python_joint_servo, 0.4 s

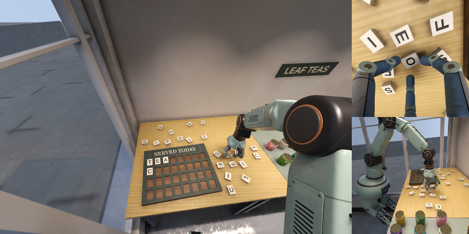R joints 7 27 100 2 42 -64, 480 -57 47, 0 0 -100, 57 82 0, 42, tips 0 -29 147, 26 15 146, -25 15 147. Torso joints 173. Base. Camera 62 220 671, 74 9 -66, 12 -99 0
arm.servo_j([0.114, 0.476, 1.745, 0.036, 0.727, -1.109])
arm.gripper.move(0.042)
arm.move_thumb(0.000, -0.029, 0.147)
arm.move_index(0.026, 0.015, 0.146)
arm.move_middle(-0.025, 0.015, 0.147)
torso.move(0.173)
base.move(0.000, 0.000, 0.000)

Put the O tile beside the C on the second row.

arm.servo_j([0.111, 0.521, 1.751, 0.038, 0.676, -1.099])
